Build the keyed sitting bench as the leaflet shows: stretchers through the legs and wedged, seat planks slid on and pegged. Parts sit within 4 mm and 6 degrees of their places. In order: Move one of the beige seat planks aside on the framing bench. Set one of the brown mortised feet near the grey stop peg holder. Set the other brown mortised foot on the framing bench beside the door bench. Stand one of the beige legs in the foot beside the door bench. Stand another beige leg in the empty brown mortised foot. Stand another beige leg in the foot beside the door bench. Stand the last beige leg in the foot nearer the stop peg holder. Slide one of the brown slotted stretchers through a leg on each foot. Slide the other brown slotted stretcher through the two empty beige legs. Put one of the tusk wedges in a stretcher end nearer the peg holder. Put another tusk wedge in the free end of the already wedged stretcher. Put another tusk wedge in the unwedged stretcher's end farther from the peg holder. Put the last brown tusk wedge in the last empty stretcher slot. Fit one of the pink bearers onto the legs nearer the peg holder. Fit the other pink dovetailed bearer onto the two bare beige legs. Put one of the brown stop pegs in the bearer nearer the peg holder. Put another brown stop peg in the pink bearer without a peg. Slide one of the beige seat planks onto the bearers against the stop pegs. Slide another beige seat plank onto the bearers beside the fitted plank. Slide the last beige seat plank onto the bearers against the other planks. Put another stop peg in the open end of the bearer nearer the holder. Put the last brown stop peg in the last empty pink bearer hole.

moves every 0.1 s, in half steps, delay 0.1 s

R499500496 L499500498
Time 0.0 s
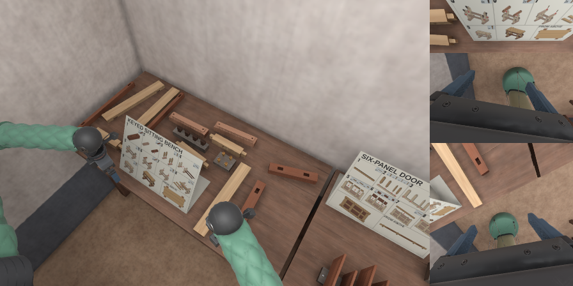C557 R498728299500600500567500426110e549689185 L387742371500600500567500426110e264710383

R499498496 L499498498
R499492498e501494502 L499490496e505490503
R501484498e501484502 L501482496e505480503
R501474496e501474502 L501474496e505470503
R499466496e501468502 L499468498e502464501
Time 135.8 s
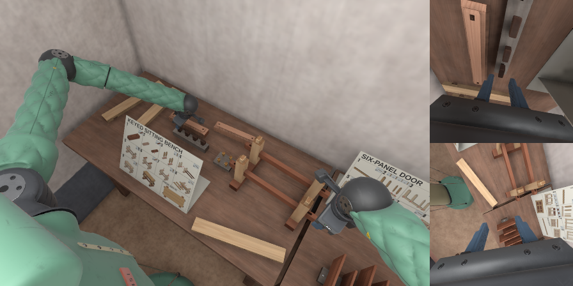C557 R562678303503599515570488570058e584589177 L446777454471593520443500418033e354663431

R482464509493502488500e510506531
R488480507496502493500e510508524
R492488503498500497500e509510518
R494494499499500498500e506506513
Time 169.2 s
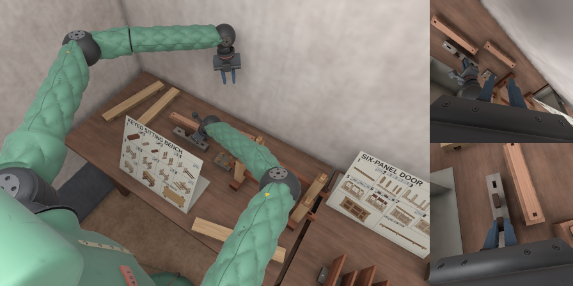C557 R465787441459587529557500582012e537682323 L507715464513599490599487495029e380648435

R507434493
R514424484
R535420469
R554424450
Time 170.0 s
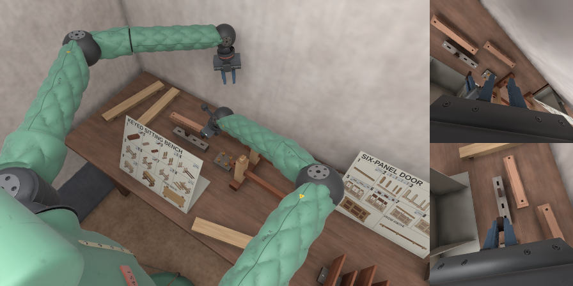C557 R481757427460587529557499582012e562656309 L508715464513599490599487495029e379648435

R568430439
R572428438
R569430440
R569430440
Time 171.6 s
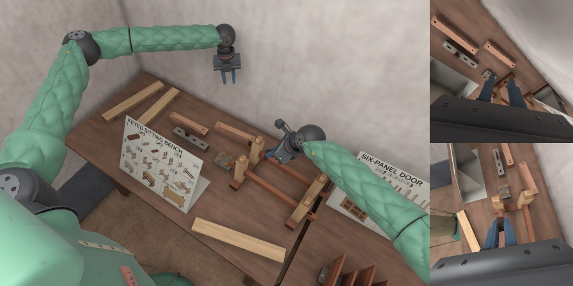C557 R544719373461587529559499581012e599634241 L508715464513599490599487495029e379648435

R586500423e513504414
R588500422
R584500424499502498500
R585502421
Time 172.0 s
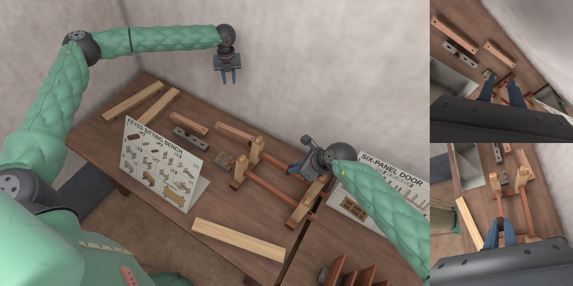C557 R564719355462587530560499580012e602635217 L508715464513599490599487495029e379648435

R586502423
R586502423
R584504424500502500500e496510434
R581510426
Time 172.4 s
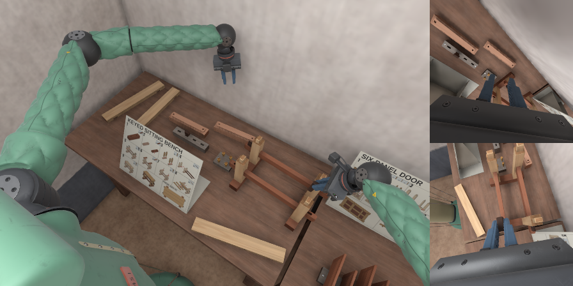C557 R582719339462588530560499580012e601637198 L508715464513599490599487495029e379648435

R572532434499502498500
R553560448499502498500
R517586478
R483600506499502498500
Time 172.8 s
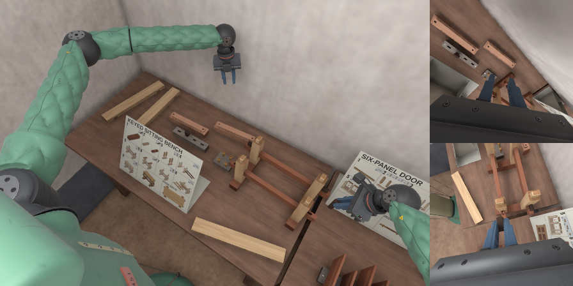C557 R596728326463588530562499579012e600643191 L508715463513599490599487495029e379648435

R462596526e508530554
R460582530
R467558523
R475542513
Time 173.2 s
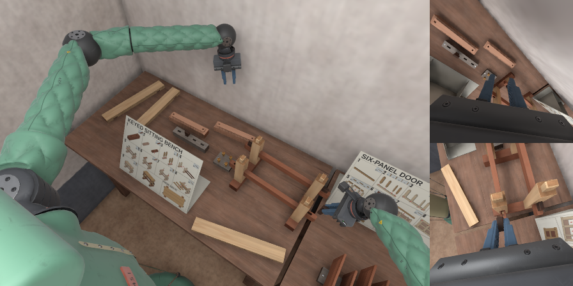C557 R589747331464588530562499578012e601649200 L508715464512599490599487495029e380648435

R485524510
R490514504
R496506500
R497502499
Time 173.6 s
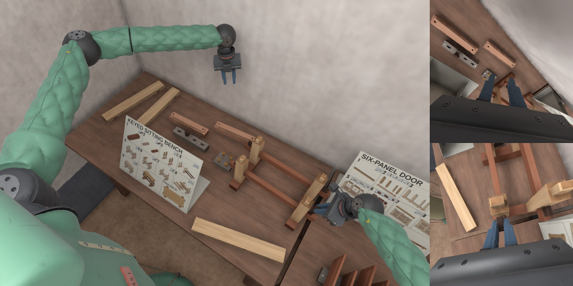C557 R587752333464588530562499578012e602650202 L508715463512599490599487495029e380648435

hold
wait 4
R497502499
hold
hold
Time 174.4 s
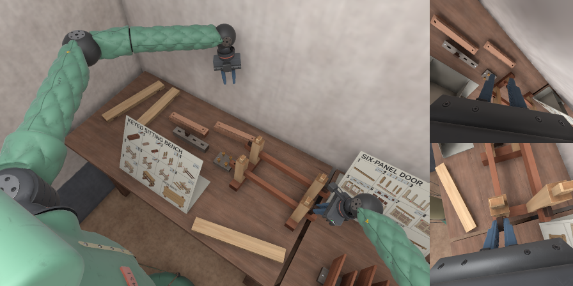C557 R586752333464588530562499578012e602650202 L508715464512599490599487495029e379648435

hold
R497504499
R497510502
R495516503
R497516502
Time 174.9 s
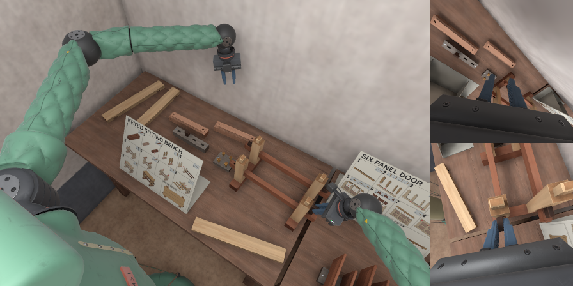C557 R586753334464588530562499578012e602651203 L508715464512599490599487495029e379648435

R497522499
R497528499
R496536500
R496540500
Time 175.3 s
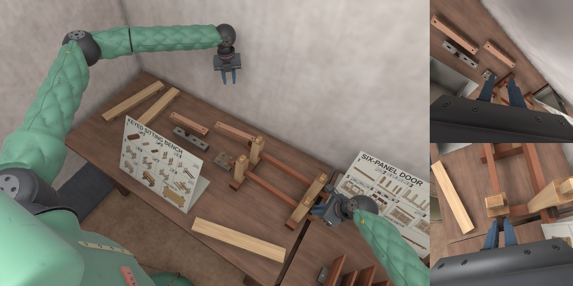C557 R586758334464588530562499578012e602653205 L508715464512599490599487495029e379648435

R497536499
R499528498
R499520498
R497514499
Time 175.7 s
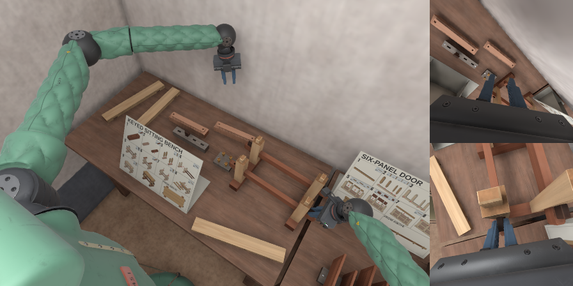C557 R586766335464588530562499578012e602658207 L508715464512599490599487495029e379648435

R497506499
R499504498
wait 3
R499504498500500500517
hold
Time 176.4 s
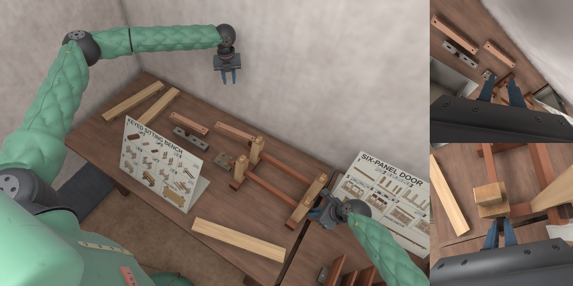C557 R585767335464588530562499578012e602658207 L508715464513599490599487495029e380648435

hold
hold
hold
hold
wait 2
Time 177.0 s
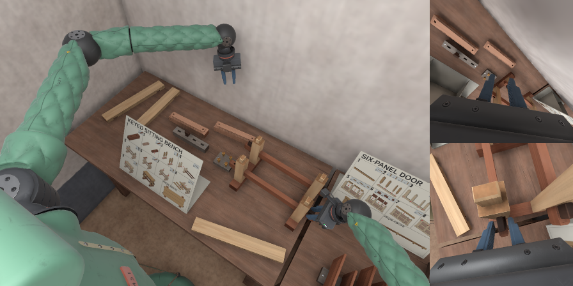C557 R585767335464588530562499578029e602658207 L508715464513599490599487495029e379648435

R502482496e501488502 L490512495503494501504
R509464492 L478526490505488504500
R533452482497504492500 L461546487507480507500
R561454469492506484500 L452558483510472508500
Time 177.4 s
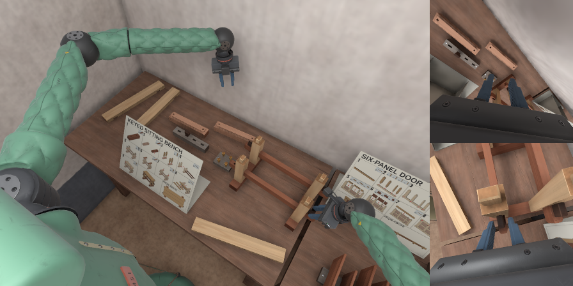C557 R589761333466589530563498578029e602654205 L504720462510599494599490503033e376649435

R586466460487508475500 L444568483513468509500e476512499
R599484459484510470500 L443570481511468510500e480510498
R604494459484510467500 L445570480511468510500
R604496459484510467500 L442572479512468511500
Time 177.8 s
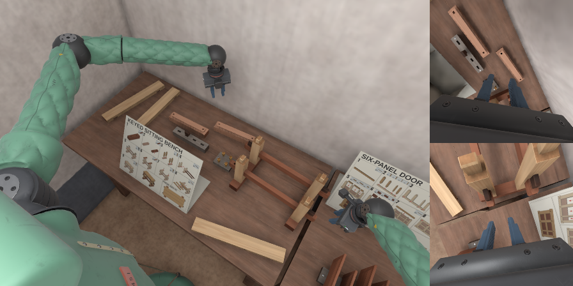C557 R608756325486597522567493574029e602644202 L492734459504600504597495526033e369651434

R597496458484510470500 L443568477512468511500
R582494465487510475500 L444566478512468511500
R562496471490508480500e500498504 L442570479512466511500e494518499
R542496481493504485500e500514500 L441570478511466510500e492518498
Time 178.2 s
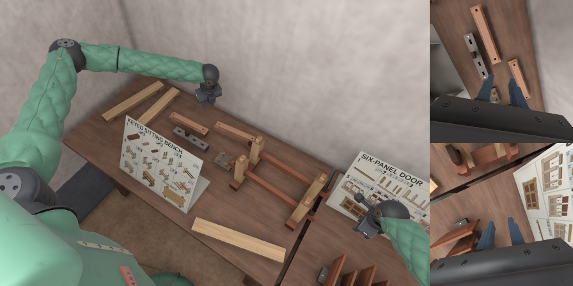C557 R626755317505599513570488570029e602641201 L480749455493599513588500548033e365655433

R525498487496502490500e500516500 L444566478511468510500e499522498
R516498492497502492500e501508506 L442568479512468511500e499524498
L441568478512468511500e503526498
L442566479511468510500e501528497
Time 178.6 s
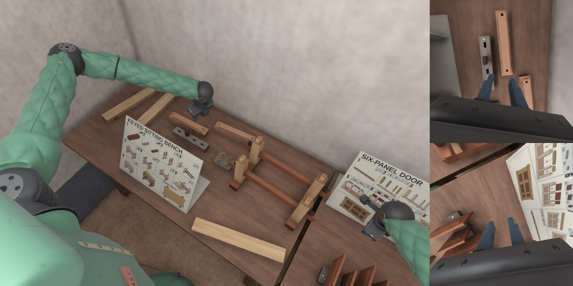C557 R630755316510599510570486570029e601642200 L468763450482597518574501567033e363660433

R499500498 L448562481511470510500e503524498
L456552483510476508500
L468536487506482506500
L475528490505486504500
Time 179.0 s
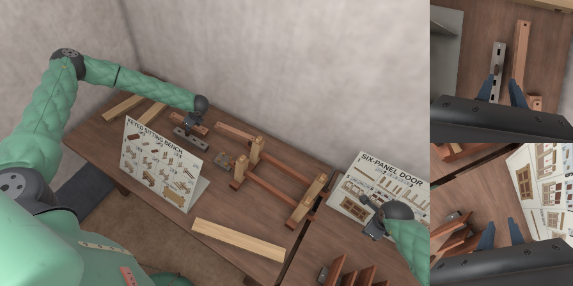C557 R630755316510599510570486570029e601642200 L459774447473594520560500580033e362664432

L484516493504492502500
L490510495501496502500
L496504498
hold
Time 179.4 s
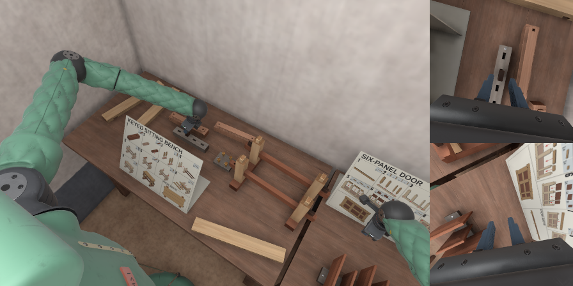C557 R630755316510599510570486570029e601642200 L457777446471594520557500582033e362665432

L499500498
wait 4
L498502501
hold
L497500499
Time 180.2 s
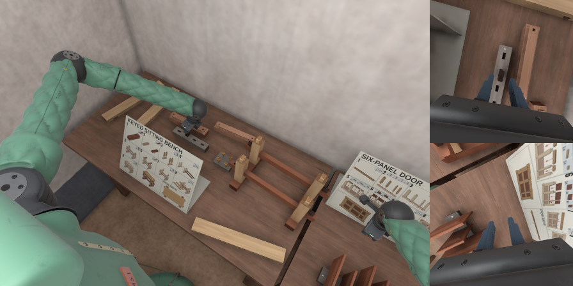C557 R630755316510599510570486570029e601642200 L457777447471594520557500582033e362665432

hold
hold
L497512499
L496524500
L494534501501500502500
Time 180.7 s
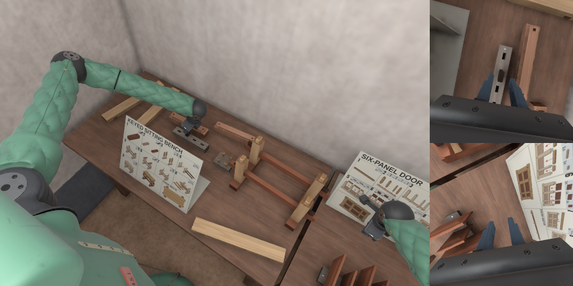C557 R630755316510599510570486570029e601642200 L456779447471594520557500582033e362667432

L492536503
L494532501
L496524500e514508500
L497516499
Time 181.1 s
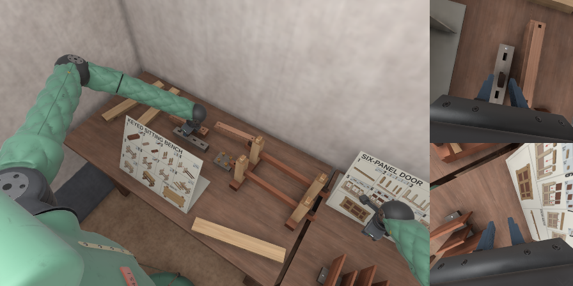C557 R630755316510599510570486570029e601642200 L455786448470593520557500582033e364669432

L497510499
hold
L499502498
L499502498500498500467
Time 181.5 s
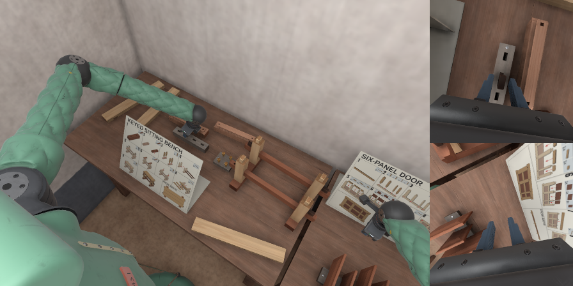C557 R630755316510599510570486570029e601642200 L455787448471593521557500582033e364670432

hold
hold
hold
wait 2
L499480498
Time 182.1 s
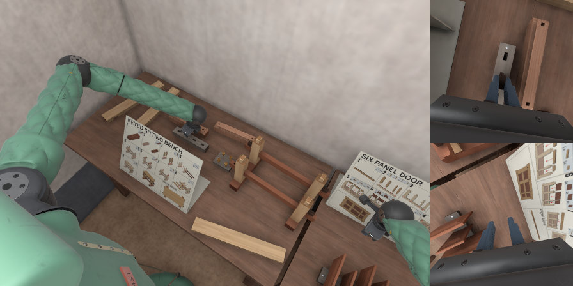C557 R630755316510599510570486570029e601642200 L455788448470593520556500583012e364670432

L499458498500502500500
L501436497500506500500
L506426494500510500500e488468503
L513432487500522500500e493464504
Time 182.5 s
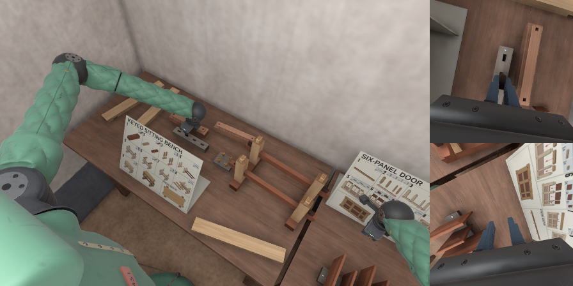C557 R630755316510599510570486570029e601642200 L456778447471593521559500581012e360665432

L520444483500532500500
L523452481500538500500
L523456481498538501500
L525456480500538500500
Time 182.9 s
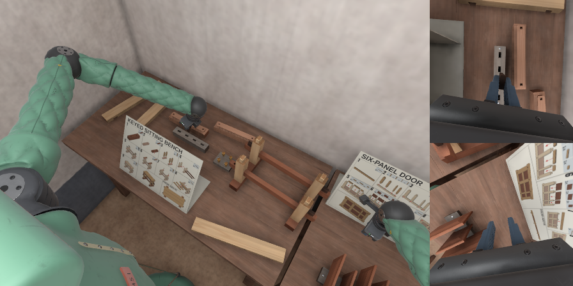C557 R630755316510599510570486570029e601642200 L460766444477593527576500565012e359659432

L524460478500538500500
L522462479500538500500e504478502
L523466481500538500500e511480503
L525470480499538503500e509482504
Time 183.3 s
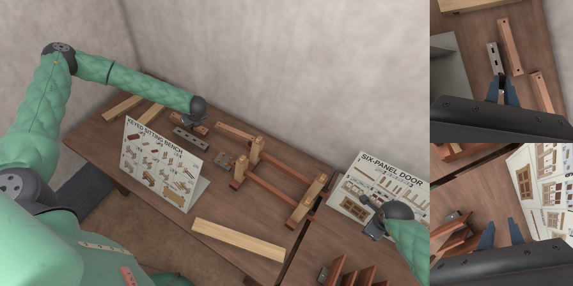C557 R630755316510599510570486570029e601642200 L465757440485593532591500542012e358655432

L524474478499538503500e507486503
L524478478500538500500
L524480478499538498500
L524484478500538500500
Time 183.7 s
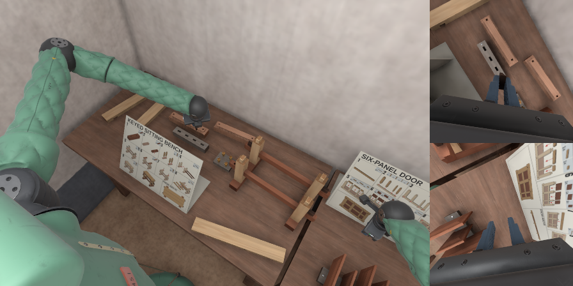C557 R630755316510599510570486570029e601642200 L470753436492593535598501518012e359653433

L524486478500538500500
L525490475500538500500e511490503
L525492475500538500500e511490503
L524494478500538500500e511490503
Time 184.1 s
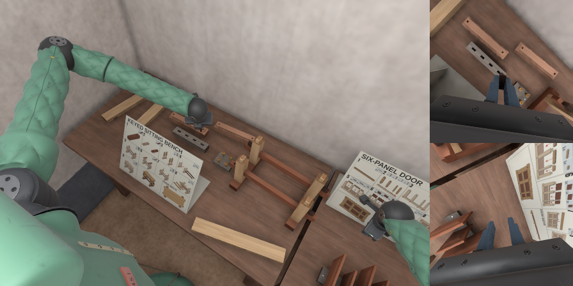C557 R630755316510599510570486570029e601642200 L476749431504593535599501486012e359651433

L524494478498540501500
L525496475498540501500
L525498475500538500500
L525500475500538500500
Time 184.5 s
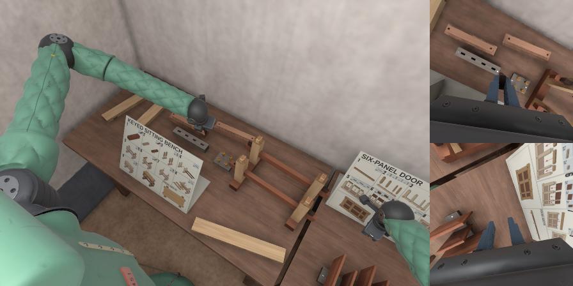C557 R630755316510599510570486570029e601642200 L482748426513594532591502458012e361649433

L525500475500538500500
L524500473500538500500e514492503
L522500475500538500500e514488503
L523500476500538500500
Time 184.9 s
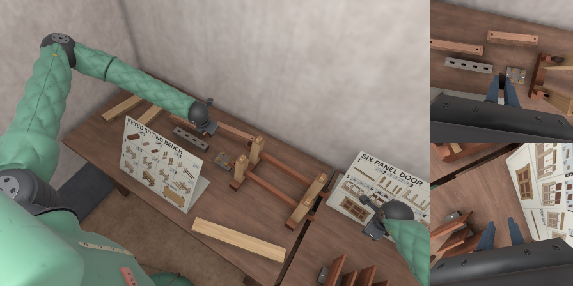C557 R630755316510599510570486570029e601642200 L487748421521594528576502435012e363648433

L523500476500538500500
L524502473498540501500
L524500473497538499500
L524502473499538498500
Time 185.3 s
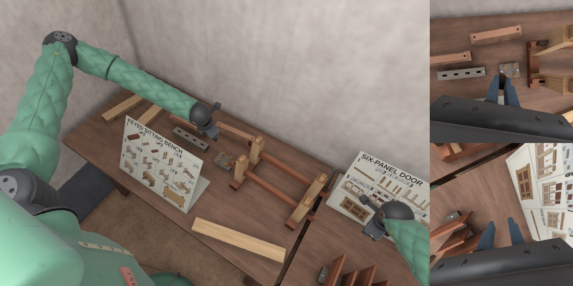C557 R630755316510599510570486570029e601642200 L492748416527594520554502416012e365647434

L522502475500538500500e524492504
L521502473500538500500e527490505
Re501504509 L521502473500538500500e528490504
L521504473500538500500
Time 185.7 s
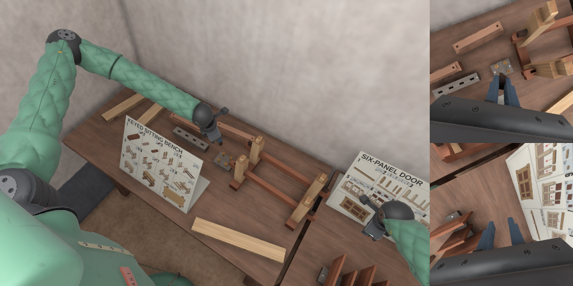C557 R630755316510599510570486570029e601642200 L497749410532594511529502404012e369646434

L522502475500540500500
L520502476498538501500
L520504476498538501500
L521506473500538500500
